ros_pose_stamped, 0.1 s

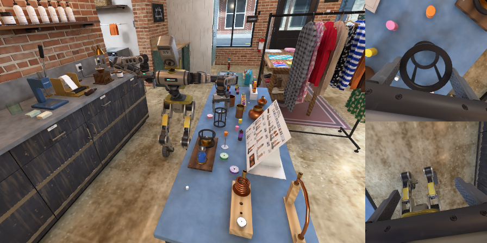R 315 -134 281, 0 0 -100, 0 -100 0, 110. L 369 448 138, 14 4 -99, 30 -95 0, 93. Base. Camera 1556 463 751, -83 -22 -51, -23 97 -4
right_pose: {position: {x: 0.3147, y: -0.1342, z: 0.2812}, orientation: {x: -1.000, y: 0.000, z: 0.000, w: 0.001}}
right_gripper: {position: 0.1100}
left_pose: {position: {x: 0.3690, y: 0.4479, z: 0.1382}, orientation: {x: -0.986, y: -0.152, z: -0.072, w: 0.011}}
left_gripper: {position: 0.0930}
base: {forward: 0.0000, left: 0.0000, turn_left: 0.000}

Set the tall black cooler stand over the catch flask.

right_pose: {position: {x: 0.3146, y: -0.1344, z: 0.2812}, orientation: {x: -1.000, y: 0.001, z: 0.000, w: 0.001}}
left_pose: {position: {x: 0.3751, y: 0.4451, z: 0.1758}, orientation: {x: -0.984, y: -0.163, z: -0.073, w: 0.012}}
left_gripper: {position: 0.0829}
base: {forward: 0.0001, left: 0.0000, turn_left: 0.000}
